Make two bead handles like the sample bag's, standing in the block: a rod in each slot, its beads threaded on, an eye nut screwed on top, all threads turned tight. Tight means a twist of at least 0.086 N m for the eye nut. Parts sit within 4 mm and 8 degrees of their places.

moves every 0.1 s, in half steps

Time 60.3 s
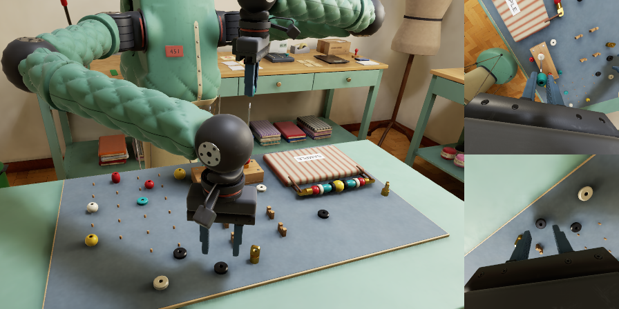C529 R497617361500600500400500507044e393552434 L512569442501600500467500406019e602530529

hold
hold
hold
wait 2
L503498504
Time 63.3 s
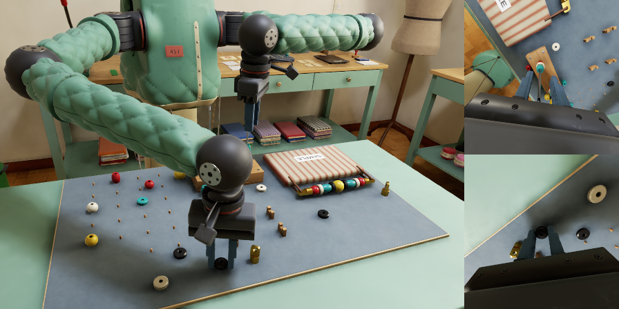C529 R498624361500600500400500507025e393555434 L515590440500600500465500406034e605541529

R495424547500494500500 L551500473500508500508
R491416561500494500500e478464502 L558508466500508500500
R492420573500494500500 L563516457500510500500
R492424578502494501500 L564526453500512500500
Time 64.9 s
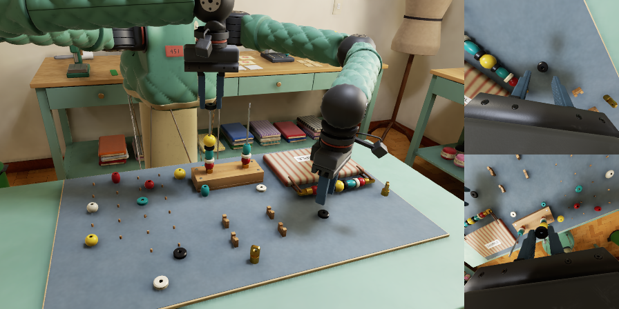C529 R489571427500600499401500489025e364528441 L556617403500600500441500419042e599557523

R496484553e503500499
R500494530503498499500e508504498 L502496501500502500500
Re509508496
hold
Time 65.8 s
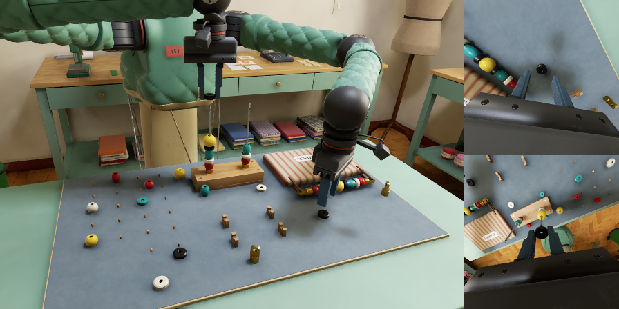C529 R489570434500600500401500488025e363527441 L556617403500600500440500420042e599557523

hold
L501496503
hold
hold
R501510503 L501518503
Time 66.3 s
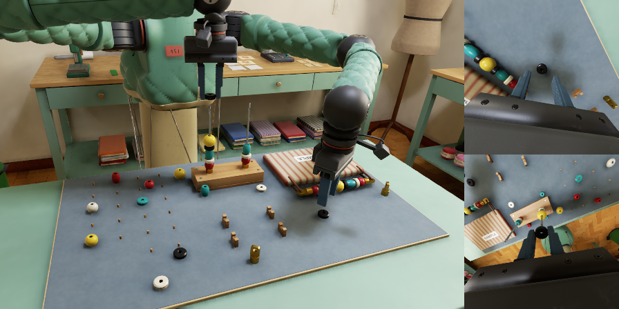C529 R489570434500600500401500488025e363527441 L556617403500600500440500420042e599557523

R501522503 L502538501
R501526503 L502544501
R501520503 L502536501
R500510504 L501526503
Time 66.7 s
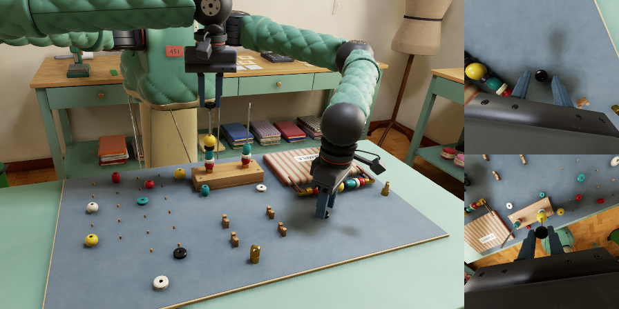C529 R489575434500600500401500488025e363530441 L557625402500600500440500420042e599561522

L500514504
R503496504 L500502504
hold
L501498503500500500480
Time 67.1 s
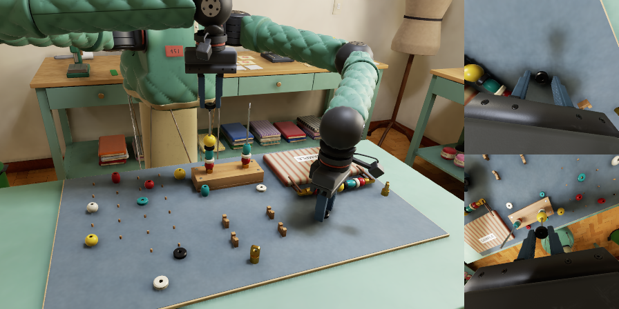C529 R489575434500600500401500488025e363530441 L556627403500600500440500420042e599562523

R501498503
L501500503
L501498503
hold
hold
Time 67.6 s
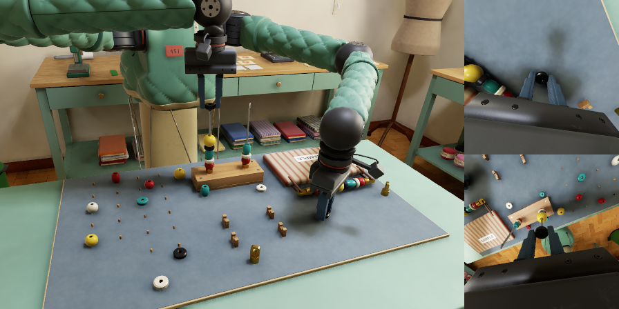C529 R489576434500600500401500488025e363530441 L556628403500600500440500420025e599562522

L501498503499500502496
hold
hold
R501528503
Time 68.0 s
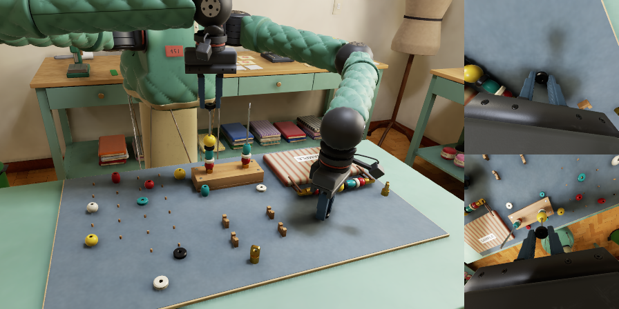C529 R489576434500600500401500488025e363530441 L556628403499600500440500420025e599563523

R501560503
R499566502
R501550503499500502514e508524493
R501526503
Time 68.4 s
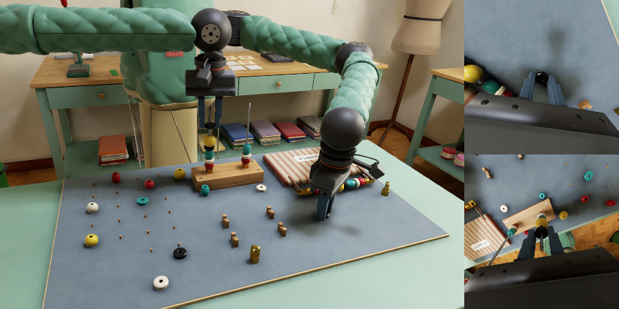C529 R489589434500600500401500488035e363536440 L556628403499600500440500420025e599562523

hold
hold
R502496501 L501494503
R503496490504498500500 L500478504
R503496479508496502500 L496458507
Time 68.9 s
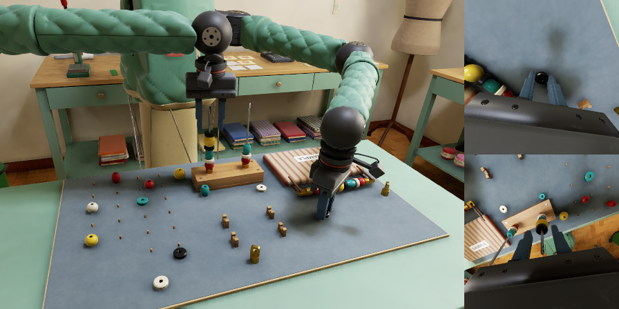C529 R489589433499600501401500487039e363536440 L556626403499600500440500420025e599562523

R503500465511494504500 L484436516
R503506458516494504500 L471420528e499466497
R502518455519492503500 L461412538
R498530458519492506500 L454412546
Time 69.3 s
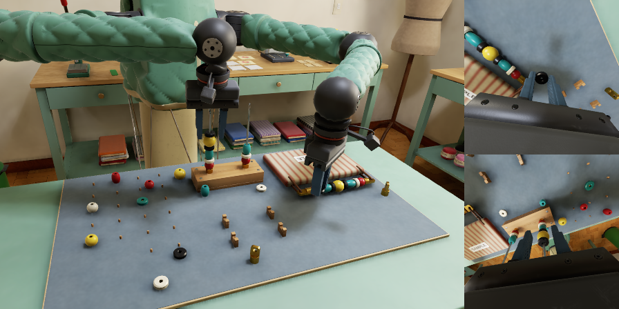C529 R489591424496599513402499482039e366539438 L551611408500600500440499420025e601553525

R497546469521492507500 L452420549
R496556477522490505500 L451422551
R499564486523490504500e538548489 L448422553
R499564490523490504500e540548490 L447420555
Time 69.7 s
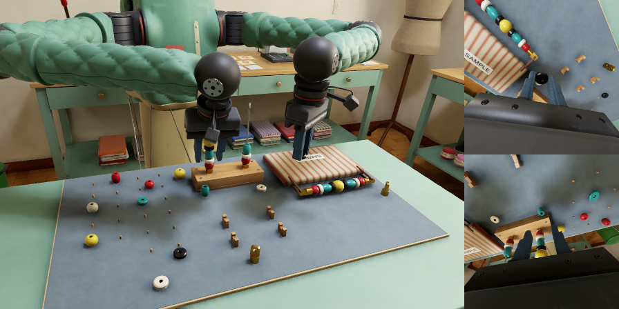C529 R489601418491596527403498476039e371547437 L541597417500600500440499420025e604546528

R498558495522492505500e542546491 L447426555
R500552496520492504500e541544493 L443428558
R500540496515494501500e536536492 L440432559
R500528496511496501500 L440436559
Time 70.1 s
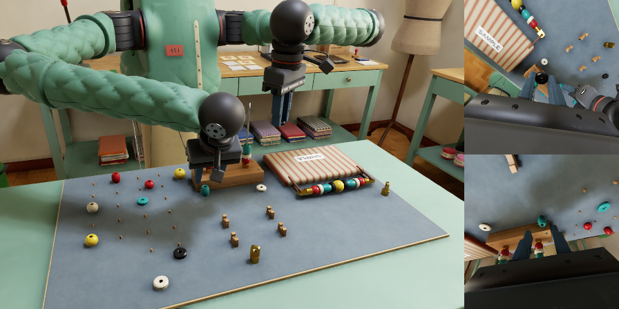C529 R488615416486590542405500469039e376555436 L528580429500600500440499420025e604538530

R501512498 L439442558
L439452553
L445466545
L462482532
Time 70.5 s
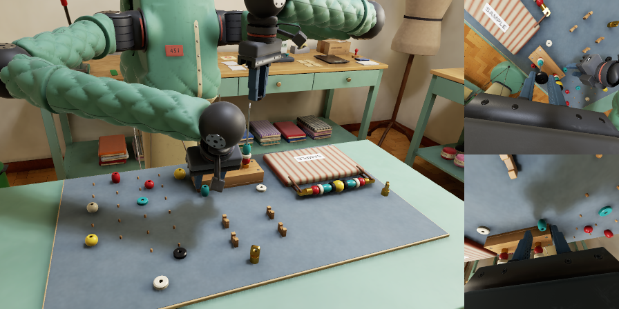C529 R488617416486589544405500469039e377556435 L515570440500600500440500420025e603533529

L481492517
L494496506500498500500
hold
hold
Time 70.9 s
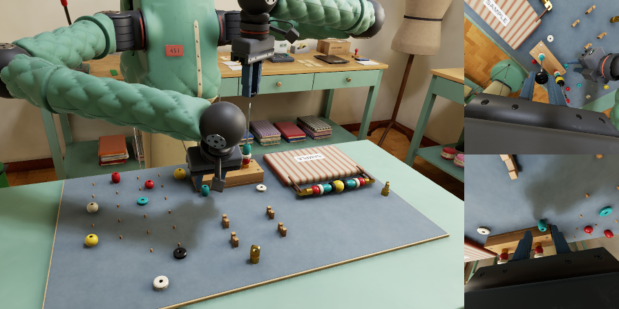C529 R488617416486589544405500469039e378556435 L512570442500600500441500420025e602532529

hold
hold
R499496502
hold
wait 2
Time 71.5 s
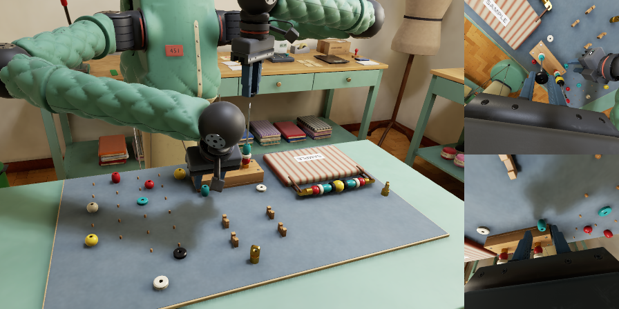C529 R488617416486589544405500469039e377556435 L512570442500600500441500420025e602532529

R498516512 L501508503
R496534520 L501522503e497516494
R495540522 L501530503e497518494
R495530518 L503532504
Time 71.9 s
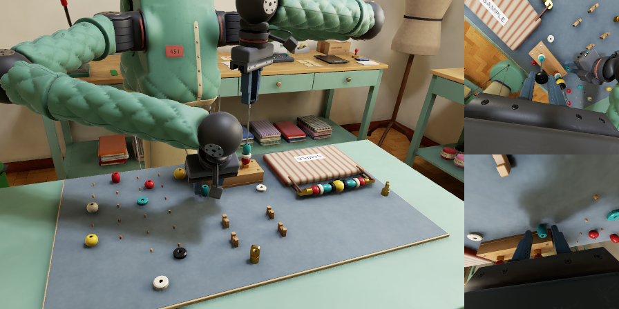C529 R487624419486589544405500469039e376559436 L512575442500600500441500420025e602533529

R497520514 L503542504
R499514511500500500478 L501556503
R499506506 L501558503
L501546503500500500514
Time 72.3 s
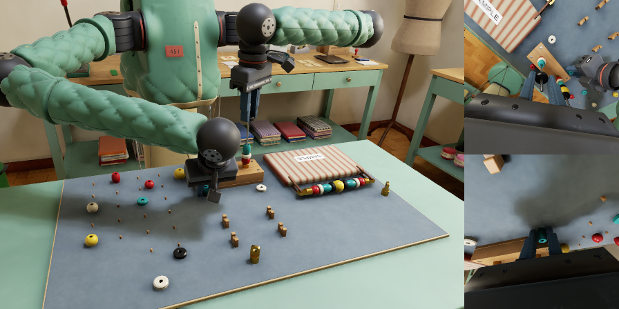C529 R487627421486589544405500468020e375561436 L512586442500600500441500420025e604539529

L501526503
L501508503
hold
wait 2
R501498503500500500517
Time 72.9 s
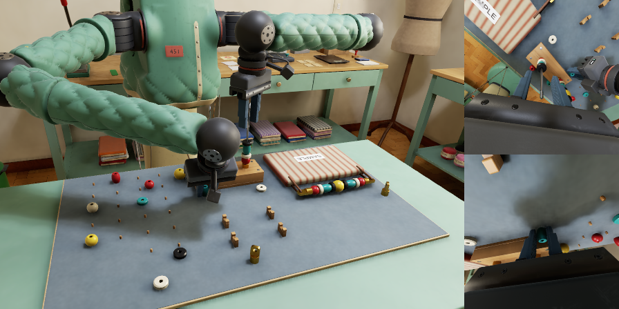C529 R487627421486589544405500469020e375561436 L512589442500600500440500420039e604541529

hold
hold
hold
R502494501
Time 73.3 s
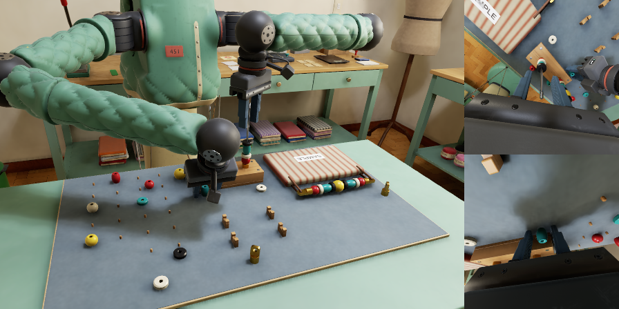C529 R487627421486589544405500469037e375561436 L512589442500600500441500420039e604541529

R505480496
R507464488
R508452482e528478495
R507448479e528478495 Le497504496
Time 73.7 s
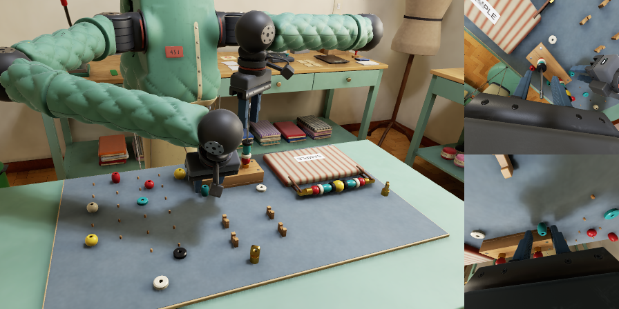C529 R488620417486589544405500469037e376558436 L512589442500600500441500420039e604542529

R505464487
R504484497
hold
L501498503
hold
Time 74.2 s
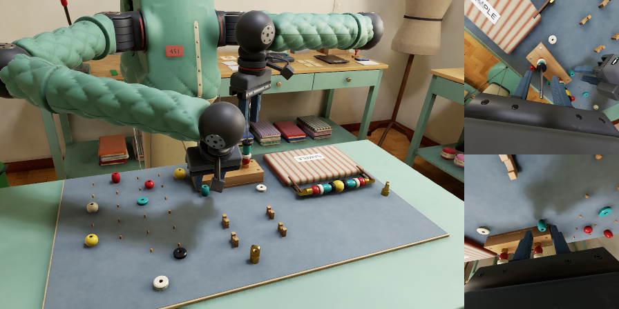C529 R488617416486589544405500469037e377556435 L512589442500600500440500420039e604541529

hold
R498516512
R493534521
R492540523
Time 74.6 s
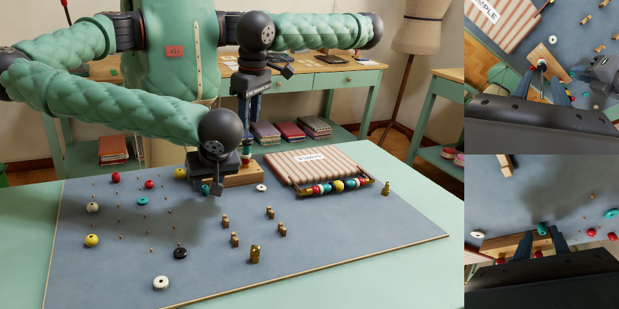C529 R487622418486589544405500468037e376558436 L512589442500600500441500420039e604541529

R495530518
R497520514
R499512511
R499504506
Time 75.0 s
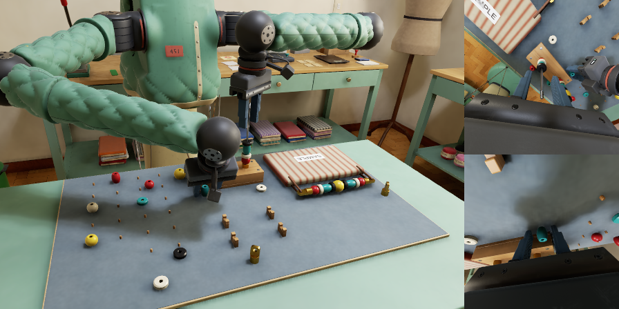C529 R487627421486589544405500468037e375561436 L512589442500600500441500420039e604541529

R500500504
R501498503
R501498503500500500480
R501498503
hold
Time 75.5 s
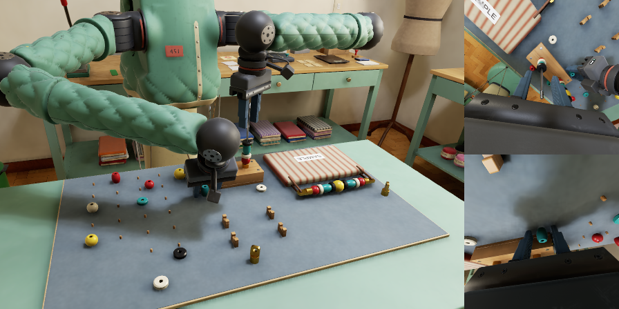C529 R487627421486589544405500469032e375561436 L512589442500600500441500420039e604541529

hold
hold
hold
R501496503499500502496
hold
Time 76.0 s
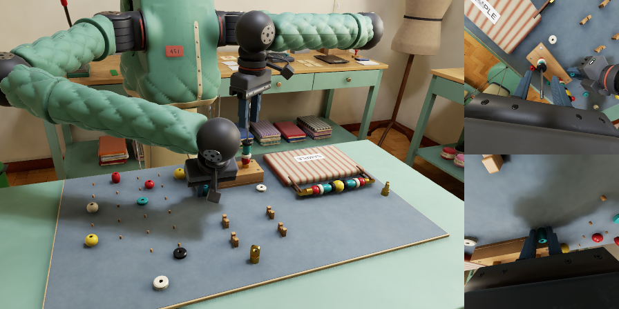C529 R487627421485589544405500468020e375561436 L512589442500600500441500420039e604541529

hold
hold
R501482498500502500500 L483496514497500496500
R502464496 L465494526495500493508
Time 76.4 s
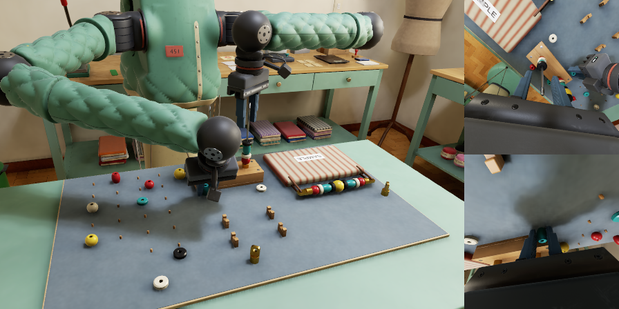C529 R487625420485589544405500469020e375561436 L510589443502600499441500420039e603540528

R503442495498506499500 L445494534491502491500
R505426496498510499500e508474498 L431498538490500490500
R505412496498512499500e507462499 L417506534489500487500
R504408502500514500500 L410514526490500485500
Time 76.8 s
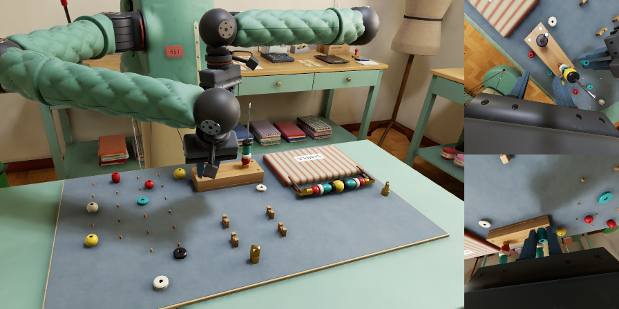C529 R487609419489589544403500476020e374553436 L494590450510599491440499420047e597537523

R503406506500514500500 L413530509492500486500
R504402509500516500500 L417544493491500488500
R504408514500516500500e502468501 L430560482491500491500
R503404520500516500500e501460503 L438570472491500491500
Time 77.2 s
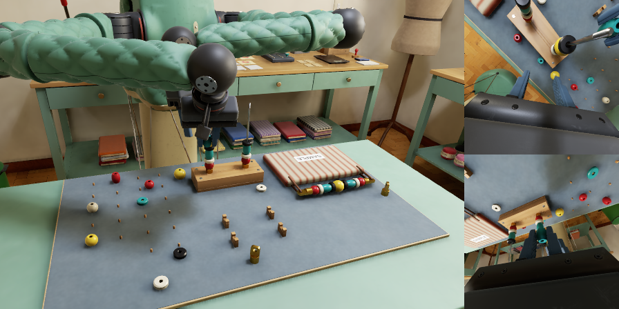C529 R488590421495589545401500488020e371546437 L478601447519597486440500420047e582537511

R502406529500516500500 L447572468491500491500
R501412535500518500500 L455568470492500489500
R502422542502518501500 L464550478491500491500
R504436550502518501500 L471534486491500491500
